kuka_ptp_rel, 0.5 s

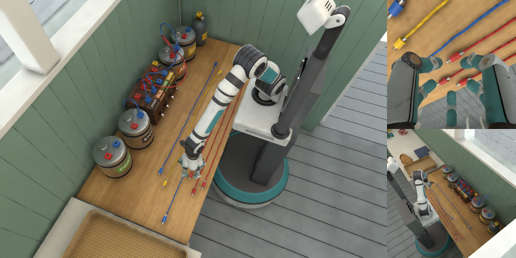R joints -64 32 112 0 31 -116, 285 466 100, 4 8 -100, -100 1 -4, 58, tips 0 -37 147, 35 -11 147, 21 29 147, -22 30 146, -34 -11 147. Torso joints 667. Base. Camera 66 958 1395, 20 -47 -86, -92 -38 0

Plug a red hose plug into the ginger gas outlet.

PTP_REL {A1 1.69, A2 8.09, A3 -0.10, A4 5.64, A5 -8.05, A6 -6.68}
GRIP(33.2)
SET_thumb({thumb_x 0.0, thumb_y 12.0, thumb_z 0.0})
SET_index({index_x 77.9, index_y -25.9, index_z -17.9})
SET_middle({middle_x -6.6, middle_y -9.0, middle_z 0.1})
SET_ring({ring_x 6.9, ring_y -9.7, ring_z 0.1})
SET_little({little_x -78.0, little_y -25.4, little_z -17.2})
